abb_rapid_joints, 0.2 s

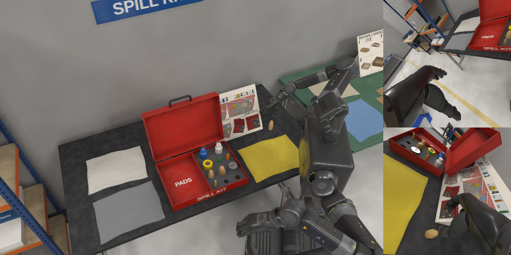R joints 58 128 -89 128 117 -24 -38, 210 -466 136, 1 0 -100, 95 30 1, 44, tips 15 18 124, 23 77 125, 7 77 125, -10 40 66, -22 39 60. L joints 69 117 -41 135 102 -70 27, 267 395 337, 0 0 -100, -100 0 0, 96, tips 15 12 123, 21 -106 124, 4 -106 125, -13 -107 122, -28 -104 102. Torso joints 329. Base. Camera 341 983 1484, 17 -68 -71, -98 -19 -5
T_ROB_R: MoveAbsJ [57.7,127.8,-88.5,128.2,116.5,-24.1,-37.8], vmax, fine, tool0;
T_ROB_R: g_MoveTo 44.0;
T_ROB_R: Set_thumb [15.4,17.7,123.7];
T_ROB_R: Set_index [23.5,76.5,125.2];
T_ROB_R: Set_middle [6.6,76.8,124.8];
T_ROB_R: Set_ring [-9.8,40.3,66.0];
T_ROB_R: Set_little [-21.6,39.0,60.0];
T_ROB_L: MoveAbsJ [69.2,116.8,-40.7,134.8,102.3,-69.8,26.7], vmax, fine, tool0;
T_ROB_L: g_MoveTo 96.0;
T_ROB_L: Set_thumb [15.0,12.0,123.1];
T_ROB_L: Set_index [21.1,-105.7,124.2];
T_ROB_L: Set_middle [4.0,-106.2,125.3];
T_ROB_L: Set_ring [-12.6,-106.9,121.5];
T_ROB_L: Set_little [-28.1,-104.4,102.2];
Set_torso [328.7];
Set_base [0.0,0.0,0.0];

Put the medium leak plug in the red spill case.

T_ROB_R: MoveAbsJ [63.7,128.4,-95.0,124.2,120.4,-27.5,-47.2], vmax, fine, tool0;
T_ROB_R: Set_thumb [15.5,17.4,123.8];
T_ROB_R: Set_index [23.4,76.7,125.2];
T_ROB_R: Set_middle [6.6,76.9,124.8];
T_ROB_R: Set_little [-21.4,39.0,60.1];
T_ROB_L: MoveAbsJ [69.0,116.6,-40.6,134.7,102.2,-69.8,26.8], vmax, fine, tool0;
